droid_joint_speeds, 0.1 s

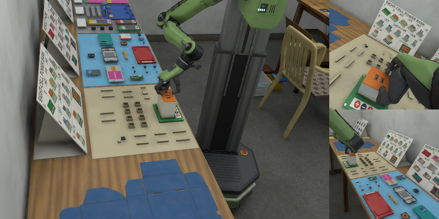R joints -28 44 129 -93 102, 310 -389 101, 12 3 -99, 24 -97 0, 23, tips 17 20 107, 16 74 110, 6 43 74, -10 40 66. Torso joints 794. Base. Camera 1548 -479 922, -81 6 -59, 0 99 10

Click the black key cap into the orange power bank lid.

[-0.01, 0.00, 0.00, 0.00, 0.01, 0.76, -0.001, 0.004, -0.011, 0.000, 0.000, 0.000, 0.000, 0.000, 0.000, 0.000, 0.000, 0.000, 0.001, 0.000, 0.000, 0.00]
